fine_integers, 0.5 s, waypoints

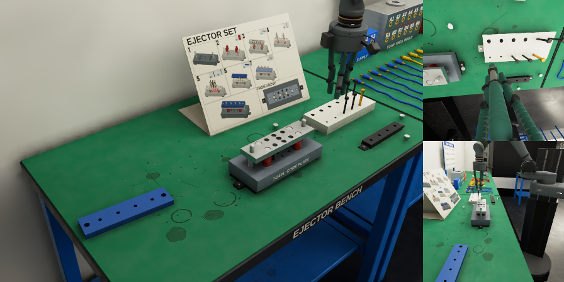R 247 -477 138, 0 1 -100, -34 -94 -1, 26. Base. Camera 790 575 722, -13 -82 -56, -99 16 0
24749,-47701,13810,-30889,5401,34,2584,0,0,0

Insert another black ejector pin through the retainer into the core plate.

18634,-52383,11955,-30937,5422,64,2584,8,4,1
